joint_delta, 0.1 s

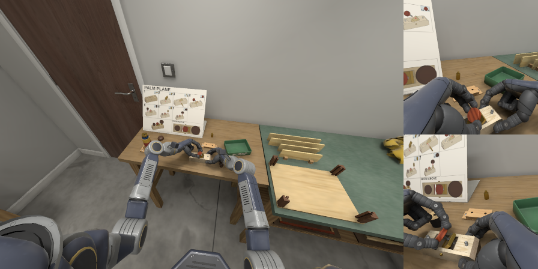R joints -31 19 24 81 27 -51 17, 566 21 22, 7 72 -69, 100 -8 1, 32, tips 16 25 124, 24 72 125, 6 72 125, -10 43 56, -22 41 51. L joints 17 25 -15 77 59 -66 -11, 570 75 57, -5 -71 -71, -96 23 -17, 19, tips 16 -31 124, 23 -65 125, 6 -65 124, -10 -40 61, -21 -40 55. Torso joints 619. Base. Head 6 43. Camera 115 9 625, 73 8 -68, 11 -99 0

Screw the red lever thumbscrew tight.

R501500500498501499498485t501532488i497482495m499485495r500500500l501500501 L510543511391661449204485t500490498i500506499m500505499r500500497l500500498 B500500500 E500500
